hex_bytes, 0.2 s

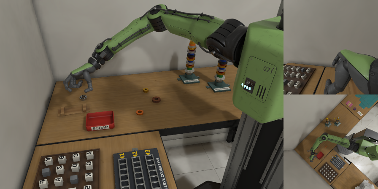R -289 525 800, -6 77 -64, -99 -13 -7, 33, tips 15 14 109, 15 80 111, 6 43 74, -10 40 66. Base. Camera 704, -1 56 83, 100 2 0

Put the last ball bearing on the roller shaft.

6CD8538216D57C7950A7F800800800800800800800800800800800800800800800
